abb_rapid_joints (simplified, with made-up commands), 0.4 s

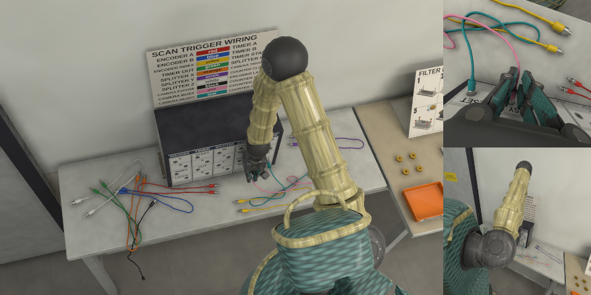R joints 128 11 -7 128 23 1 -8, 531 -323 63, 2 0 -100, 47 88 1, 13. Torso joints 787. Base. Camera 11 339 1729, 36 -34 -87, -65 -76 3
MoveAbsJ [128.4,10.5,-7.4,127.9,23.0,1.2,-7.7], v10, fine, tool0;
g_MoveTo 12.8;
Set_torso [787.2];
Set_base [0.0,0.0,0.0];

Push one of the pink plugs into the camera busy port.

MoveAbsJ [128.5,10.3,-7.5,127.8,23.2,1.0,-7.6], v10, fine, tool0;
g_MoveTo 21.5;
Set_base [0.1,0.0,0.0];
